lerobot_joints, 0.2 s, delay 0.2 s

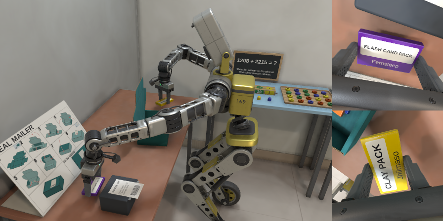R joints 103 25 -95 111 -79 86 24, 366 -48 873, 0 0 -100, 87 -49 0, 51. L joints 98 64 -113 34 109 -77 -25, 461 650 822, 14 1 -99, -12 99 0, 94. Torso joints 285. Base. Camera -21 1339 1565, 23 -85 -47, -96 -26 0
{"right_j1.pos": 102.6, "right_j2.pos": 25.4, "right_j3.pos": -95.2, "right_j4.pos": 111.0, "right_j5.pos": -79.1, "right_j6.pos": 86.5, "right_j7.pos": 23.7, "right_grip.pos": 46, "left_j1.pos": 98.1, "left_j2.pos": 63.7, "left_j3.pos": -113.0, "left_j4.pos": 33.7, "left_j5.pos": 108.7, "left_j6.pos": -77.2, "left_j7.pos": -25.3, "left_grip.pos": 85, "t1.pos": 284.7, "forward.pos": 0.0, "left.pos": 0.0, "turn_left.pos": 0.0}

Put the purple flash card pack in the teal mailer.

{"right_j1.pos": 101.0, "right_j2.pos": 8.6, "right_j3.pos": -92.8, "right_j4.pos": 101.9, "right_j5.pos": -79.1, "right_j6.pos": 86.7, "right_j7.pos": 14.9, "right_grip.pos": 44, "left_j1.pos": 98.5, "left_j2.pos": 63.7, "left_j3.pos": -112.9, "left_j4.pos": 33.6, "left_j5.pos": 108.4, "left_j6.pos": -77.8, "left_j7.pos": -25.2, "left_grip.pos": 80, "t1.pos": 284.7, "forward.pos": -0.1, "left.pos": 0.0, "turn_left.pos": 0.0}
